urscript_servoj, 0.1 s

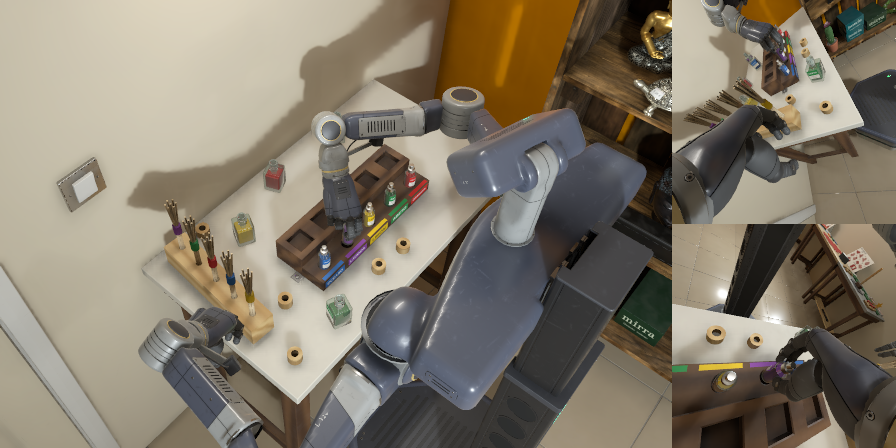R joints 27 77 -84 78 113 -96 -94, 408 -68 94, 0 0 -100, -83 55 0, 20, tips 15 29 124, 24 65 125, 6 64 125, -10 42 56, -22 42 51. L joints 88 89 -89 95 124 -77 -71, 382 340 141, 0 0 -100, -26 96 0, 41, tips 15 -19 124, 24 -75 125, 6 -75 125, -10 -40 66, -21 -39 60. Torso joints 531. Base. Camera -169 692 1382, 38 -47 -80, -77 -64 1
servoj([0.4718, 1.3466, -1.4698, 1.3611, 1.9727, -1.6804, -1.6335]) # right
rq_move(201) # right
set_thumb([0.015, 0.029, 0.124]) # right
set_index([0.024, 0.065, 0.125]) # right
set_middle([0.006, 0.064, 0.125]) # right
set_ring([-0.010, 0.042, 0.056]) # right
set_little([-0.022, 0.042, 0.051]) # right
servoj([1.5411, 1.5477, -1.5575, 1.6666, 2.1588, -1.3511, -1.2449]) # left
rq_move(146) # left
set_thumb([0.015, -0.019, 0.124]) # left
set_index([0.024, -0.075, 0.125]) # left
set_middle([0.006, -0.075, 0.125]) # left
set_ring([-0.010, -0.040, 0.066]) # left
set_little([-0.021, -0.039, 0.060]) # left
set_torso([0.531])
set_base([0.000, 0.000, 0.0000])

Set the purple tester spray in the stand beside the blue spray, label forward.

servoj([0.4724, 1.3450, -1.4695, 1.3611, 1.9715, -1.6762, -1.6266]) # right
rq_move(241) # right
set_thumb([0.016, 0.039, 0.122]) # right
set_index([0.023, 0.060, 0.124]) # right
set_middle([0.006, 0.060, 0.124]) # right
set_ring([-0.011, 0.042, 0.056]) # right
set_little([-0.021, 0.042, 0.051]) # right
set_little([-0.021, -0.039, 0.059]) # left
